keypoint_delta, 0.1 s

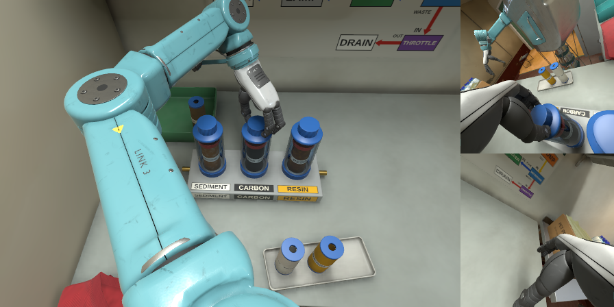R 513 412 138, 0 100 0, 53 0 85, 96, tips 15 -12 123, 21 106 124, 4 106 125. L 49 457 399, 1 100 0, -70 1 71, 36, tips 14 -21 124, 20 -72 125, 4 -72 125. Base. Camera 671, -2 82 58, 100 2 0

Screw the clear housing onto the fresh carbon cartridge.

R500500500500500499500501499 L501501499522499500474500502t501494499i500504500m500501500 B500500500
